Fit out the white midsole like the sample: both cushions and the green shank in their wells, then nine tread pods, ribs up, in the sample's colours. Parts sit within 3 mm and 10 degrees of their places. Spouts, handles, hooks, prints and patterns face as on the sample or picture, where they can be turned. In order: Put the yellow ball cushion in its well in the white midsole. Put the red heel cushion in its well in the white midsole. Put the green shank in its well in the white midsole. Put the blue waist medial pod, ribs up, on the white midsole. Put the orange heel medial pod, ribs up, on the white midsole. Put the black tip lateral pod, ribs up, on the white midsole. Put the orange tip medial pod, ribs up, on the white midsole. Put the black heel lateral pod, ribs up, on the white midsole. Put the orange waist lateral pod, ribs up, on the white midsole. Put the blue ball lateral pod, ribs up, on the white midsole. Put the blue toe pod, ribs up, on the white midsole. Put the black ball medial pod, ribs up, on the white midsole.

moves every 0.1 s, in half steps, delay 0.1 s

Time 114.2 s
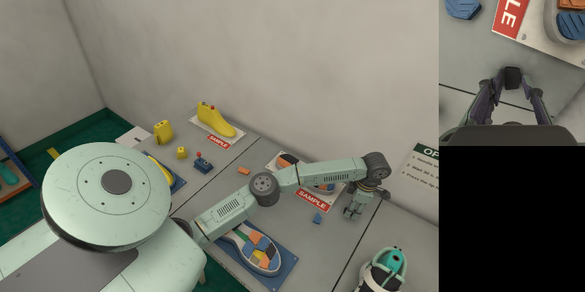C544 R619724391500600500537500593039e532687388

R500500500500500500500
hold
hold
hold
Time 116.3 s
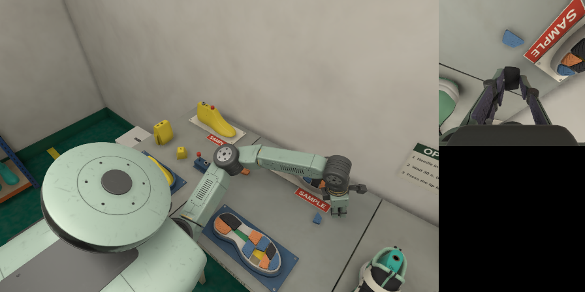C544 R592708378533594508501491600028e498677417

R389500448485460495500e451518533
R391500446482458501500
R388500446480458502500
R388500446480460502500
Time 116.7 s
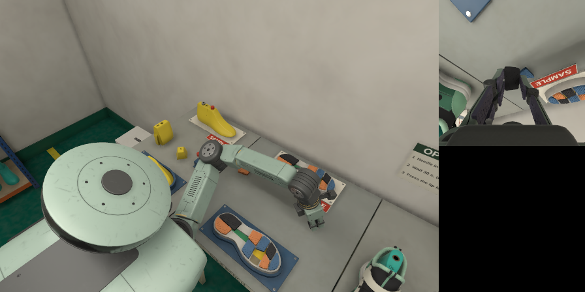C544 R572708368534594507475501597028e489679422

R389500448480460502500
R391500446481460507500
R391500446481458515500
R395504448482458525500e480472491
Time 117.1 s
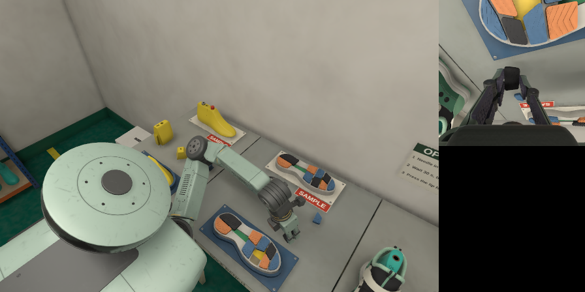C544 R545708356528596504445513582028e476673424

R397506447484458532500e506486492
R412512454488458534500e520496495
R426520463491458531500e520496492
R452524476495466524500e520504498
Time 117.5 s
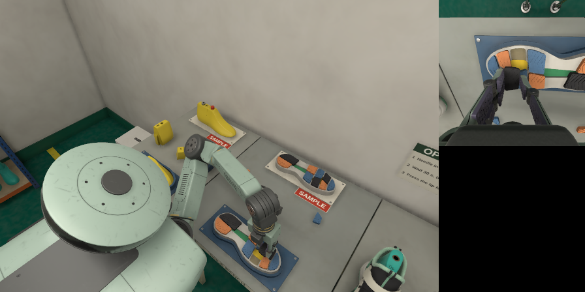C544 R528710347509600501423506563028e477670422

R480520488497480514500e521514502
R496514496498490507500e515514505
hold
R500500500500498500500
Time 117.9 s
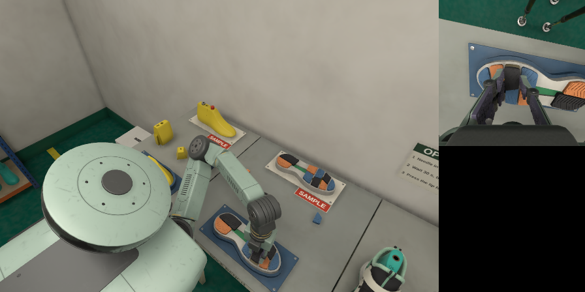C544 R523714345500600500415500552028e480672422

hold
R500500500
R500502500
R497506500
R497510500
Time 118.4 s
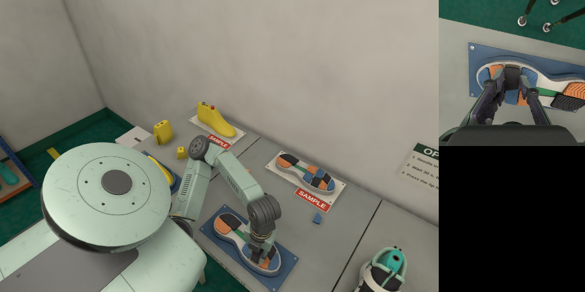C544 R523714345500600500414500551028e480672422

R500510500
R500508500
R500508500500500500510
R500506500500500500507
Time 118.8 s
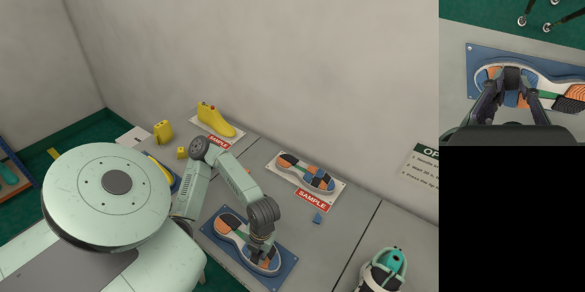C544 R523716345500600500414500551028e480673423

hold
hold
hold
R500496500
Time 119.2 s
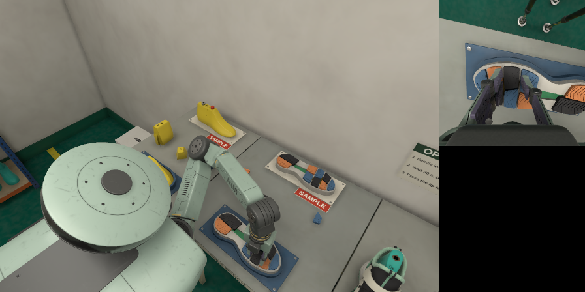C544 R523717345500600500414500551036e480673423

R500490500500500500475
R500488500
hold
hold
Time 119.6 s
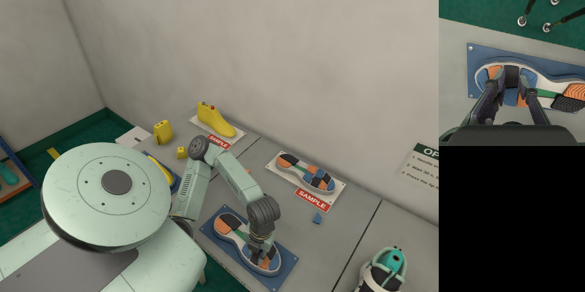C544 R523715345500600500414500551017e480672422

hold
hold
hold
R500504500
R501510499
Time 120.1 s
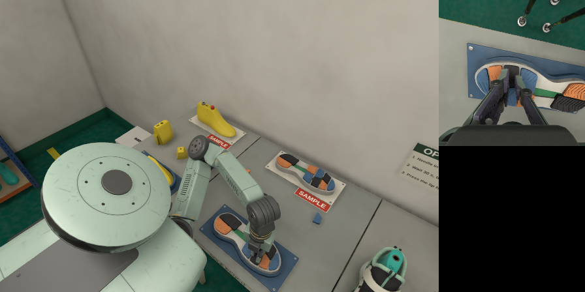C544 R523715345500600500414500551011e480672422

R501512499
R500512500
R499512501
R499510501
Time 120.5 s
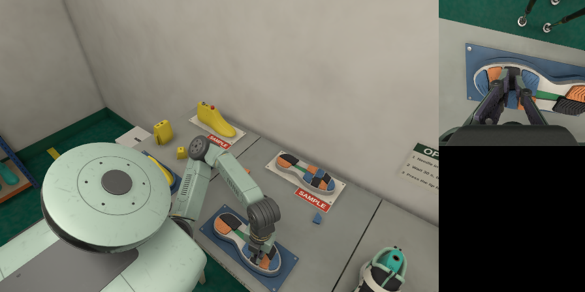C544 R523717345500600500414500551011e480673423

R500512500
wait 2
R499494501
R497470503500500497500
R489436505502500490500e482486498
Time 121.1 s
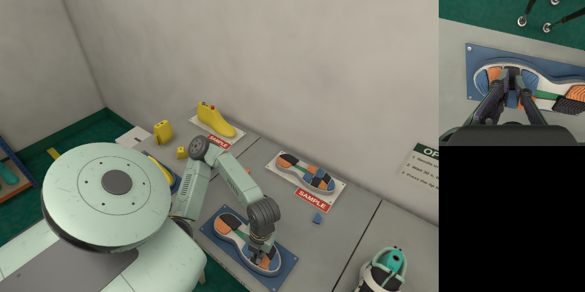C544 R523716345500600500414500551010e480672423

R477410511502500484540e468482498
R464402520503500480540e453482500
R453408526505500479540e446488504
R450420529505500482540e448496506
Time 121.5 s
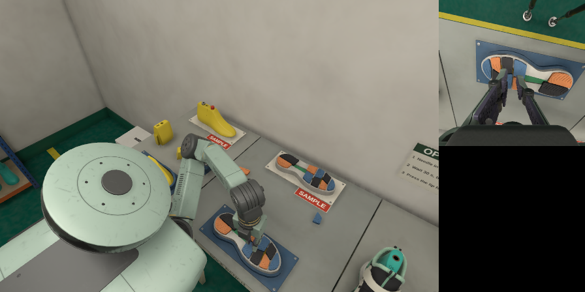C544 R517697348513599502415510552020e473669423

R453432529505500482540e452500505
R464456520503498483540e456500503
R478476512503498486540e460498502
R490490504503500492540e475496499
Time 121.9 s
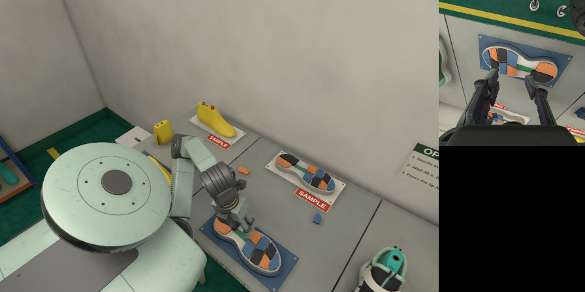C544 R509685353527596504417521551055e462669424

hold
R500500500
hold
hold
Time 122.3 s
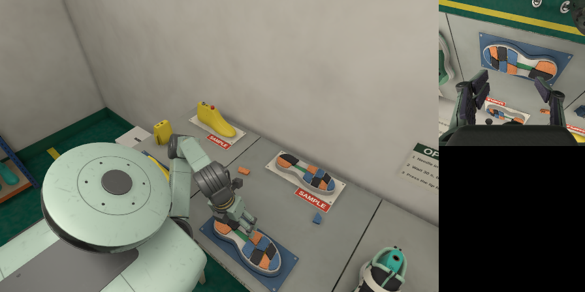C544 R508684354529596505417522552090e459669424

hold
hold
hold
hold
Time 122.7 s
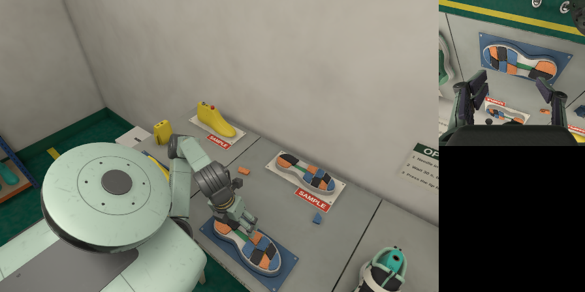C544 R508684354529596505417522552090e459669424

hold
hold
hold
hold
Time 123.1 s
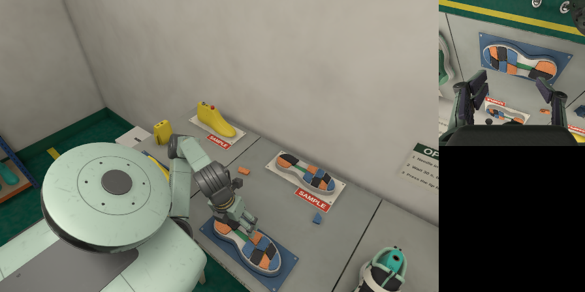C544 R508684354529596505417522552090e459669424

done
